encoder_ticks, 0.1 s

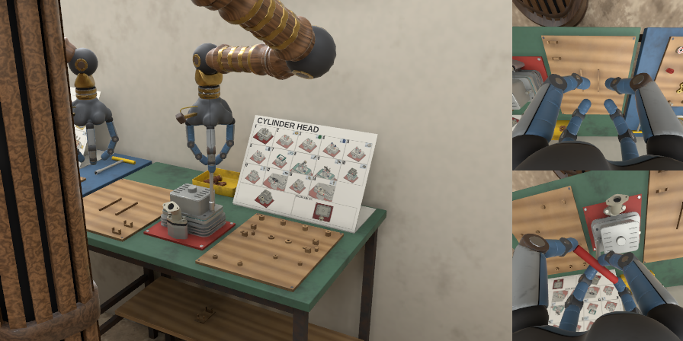R joints 2 60 -98 88 60 -82 36, 507 193 222, 0 0 -100, 59 81 0, 103, tips 0 -61 178, 14 0 178, 0 62 178, -13 0 178. L joints 103 83 -137 122 54 -56 9, 309 525 189, 0 0 -100, -91 42 0, 46, tips 0 33 179, 33 0 179, 0 -33 179, -33 0 179. Torso joints 662. Base. Camera -441 -1088 807, 61 70 -36, 75 -66 0
2076,2729,936,3052,2726,1110,2458,103,0,-61,178,14,0,178,0,62,178,-13,0,178,3215,2988,485,3431,2660,1407,2149,46,0,33,179,33,0,179,0,-33,179,-33,0,179,662,0,0,2048

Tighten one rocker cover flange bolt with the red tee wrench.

2084,2690,975,3057,2685,1076,2711,88,-1,-32,170,-19,0,153,1,20,164,23,0,151,3215,2988,486,3432,2660,1406,2149,46,0,33,179,33,0,179,0,-33,179,-33,0,179,662,0,0,2048
